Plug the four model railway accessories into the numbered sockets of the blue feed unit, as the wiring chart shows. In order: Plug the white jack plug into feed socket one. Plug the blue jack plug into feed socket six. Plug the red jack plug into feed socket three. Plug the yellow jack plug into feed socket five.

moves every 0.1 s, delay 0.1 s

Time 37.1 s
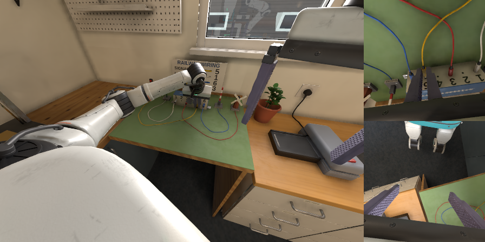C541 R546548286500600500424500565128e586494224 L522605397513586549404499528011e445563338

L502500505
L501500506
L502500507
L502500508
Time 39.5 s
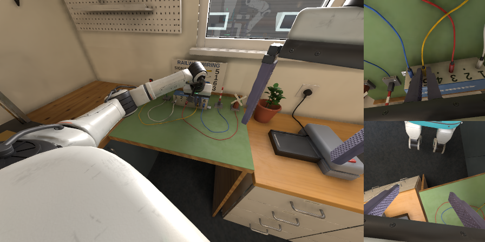C541 R546548286500600500424500565128e586494224 L523605401514586549404500527011e447563338

hold
hold
hold
hold
L497490496
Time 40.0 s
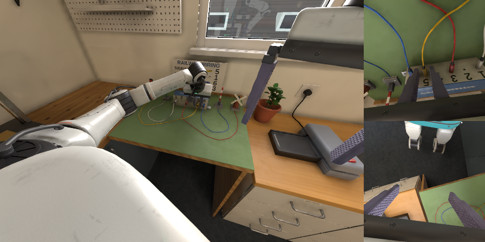C541 R546548286500600500424500565128e586494224 L523605401514586549404500527027e447563338

L494480489
L488472482
L483470477499500500540
L475472472499500500540
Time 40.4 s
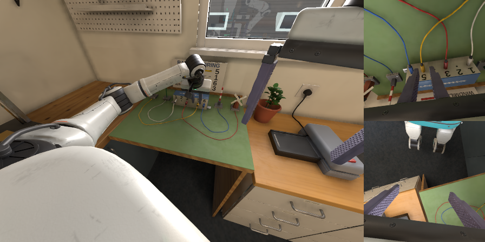C541 R546548286500600500424500565128e586494224 L519596395514586549404500527027e443560338

L470475468499500501540
L470479469499500501540
L473482473499500500540
L480488480499500500540
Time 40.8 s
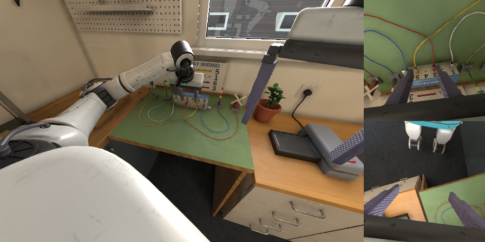C541 R546548286500600500424500565128e586494224 L507585382514586549404500528066e431556337

L488493488499500501540
L495497494499499501540
L499499498500500500540
L500500500500500500538
